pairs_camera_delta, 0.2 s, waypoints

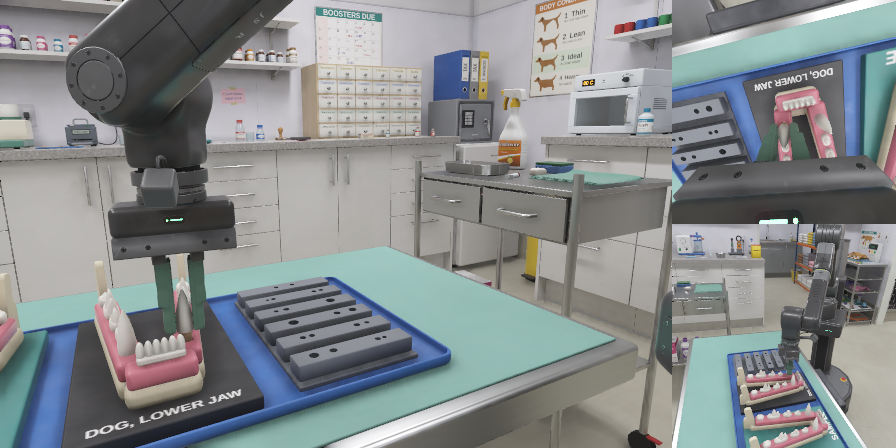R -156 96 459, 2 98 20, -94 9 -33, 16. Base. Camera 269, -2 -98 -21

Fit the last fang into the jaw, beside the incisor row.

position x=+0 y=+6 z=+1 grip=-16 | base forward=+0 left=+0 turn_left=+0.0
